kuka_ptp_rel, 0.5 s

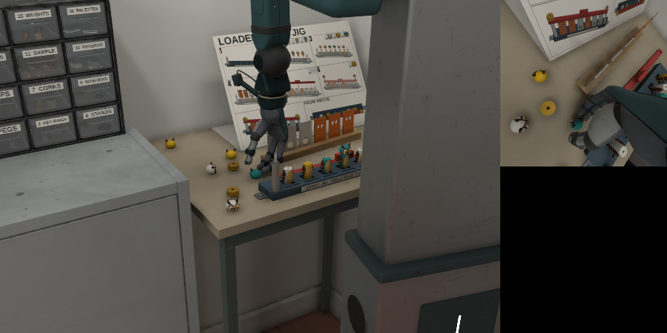R joints -17 84 100 -4 85, 401 145 35, -22 56 -80, 30 -74 -60, 34, tips 15 23 125, 23 71 125, 7 72 126. Torso joints 942. Base. Camera -693 450 551, 88 -23 -42, -26 -96 -2

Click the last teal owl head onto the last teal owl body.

PTP_REL {A1 0.52, A2 -3.65, A3 3.49, A4 0.18, A5 -0.52}
